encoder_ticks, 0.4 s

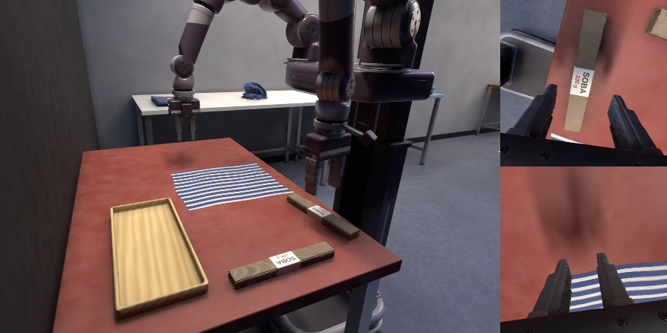R joints 1 51 23 82 0 24 -92, 491 -198 901, 0 0 -100, -100 0 0, 34. L joints 22 32 43 116 1 -11 -103, 275 277 890, 0 0 -100, 98 17 0, 65. Torso joints 822. Base. Camera 685 785 1174, -38 -85 -36, -92 40 3
2062,2627,2305,2981,2049,2323,1007,34,2300,2416,2536,3362,2057,1926,878,65,822,0,0,2048

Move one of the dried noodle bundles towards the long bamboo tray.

2062,2627,2305,2981,2049,2323,1007,34,2291,2517,2570,3281,2059,1870,879,54,822,0,0,2048
